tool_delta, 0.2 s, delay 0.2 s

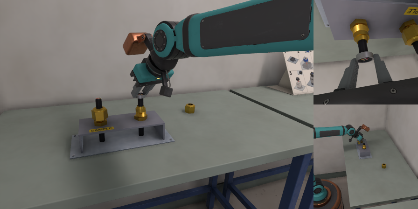R -51 193 626, -42 73 54, -79 0 -61, 32. Camera 350, 0 35 94, 100 -1 0

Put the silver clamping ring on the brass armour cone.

R526500527500500500469
